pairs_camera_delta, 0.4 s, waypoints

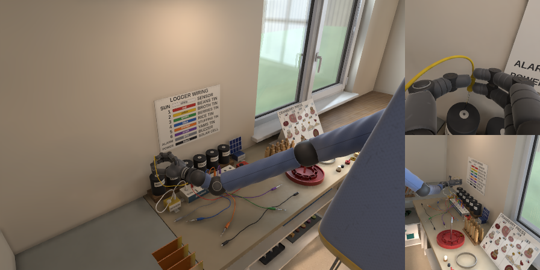R -240 131 1304, -84 -26 48, 54 -51 66, 2, tips 0 -14 159, 15 10 160, -15 10 161. Base. Camera 937, -3 -89 -46

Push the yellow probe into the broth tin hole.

position x=-4 y=+13 z=+9 rotation rx=+0.0 ry=+0.1 rz=+0.0 grip=-2 thumb thumb_x=+0 thumb_y=+14 thumb_z=-9 index index_x=+0 index_y=-11 index_z=-6 middle middle_x=+0 middle_y=-13 middle_z=-7 | base forward=+0 left=+0 turn_left=+0.0
